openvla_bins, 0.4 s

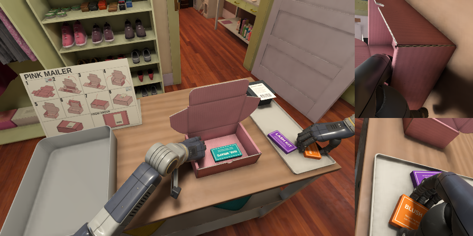R 513 123 621, 4 72 69, -97 -15 21, 47, tips 16 16 124, 21 78 125, 4 79 125, -13 79 121, -27 75 109. L 48 131 638, -13 11 99, -98 11 -14, 40, tips 15 -19 124, 21 -74 125, 4 -74 125, -12 -75 122, -28 -77 109. Base. Camera 584, -5 -68 -73

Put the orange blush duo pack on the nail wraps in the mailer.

126 117 116 128 128 128 85 128 128 128 128 128 128 128 128 128 128 128 128 128 128 128 128 128 128 128 128 128 105 128 128 128 128 128 128 128 128 128 128 128 128 128 128 128 128 128 128
